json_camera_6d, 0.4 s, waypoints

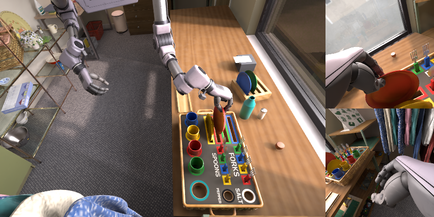R -301 -116 888, 77 29 57, 8 84 -53, 26, tips 15 26 125, 22 67 125, 5 67 125, -13 68 122, -33 68 109. L 281 6 784, 22 74 64, -97 14 17, 0, tips 15 -41 123, 21 -55 125, 5 -54 125, -12 -43 56, -28 -40 51. Base. Camera 851, -9 -64 -77
{"right": {"position": [-0.301, -0.116, 0.888], "rotation": [0.631, -0.456, -0.628, 0.078, 0.842, -0.533], "gripper": 0.026, "thumb": [0.015, 0.026, 0.125], "index": [0.022, 0.067, 0.125], "middle": [0.005, 0.067, 0.125], "ring": [-0.013, 0.068, 0.122], "little": [-0.033, 0.068, 0.109]}, "left": {"position": [0.281, 0.006, 0.784], "rotation": [-0.036, 0.661, -0.750, -0.974, 0.145, 0.174], "gripper": 0.000, "thumb": [0.015, -0.041, 0.123], "index": [0.021, -0.055, 0.125], "middle": [0.005, -0.054, 0.125], "ring": [-0.012, -0.043, 0.056], "little": [-0.028, -0.040, 0.051]}, "base": [0.000, 0.000, 0.000]}

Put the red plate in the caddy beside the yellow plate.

{"right": {"position": [-0.301, -0.116, 0.888], "rotation": [0.631, -0.455, -0.628, 0.078, 0.842, -0.533], "gripper": 0.026, "thumb": [0.015, 0.026, 0.124], "index": [0.022, 0.067, 0.126], "middle": [0.005, 0.067, 0.125], "ring": [-0.013, 0.068, 0.122], "little": [-0.032, 0.068, 0.109]}, "left": {"position": [0.284, 0.011, 0.792], "rotation": [-0.099, 0.655, -0.749, -0.964, 0.125, 0.236], "gripper": 0.000, "thumb": [0.017, -0.059, 0.116], "index": [0.020, -0.043, 0.120], "middle": [0.005, -0.044, 0.120], "ring": [-0.012, -0.043, 0.056], "little": [-0.027, -0.040, 0.051]}, "base": [0.000, 0.000, 0.000]}
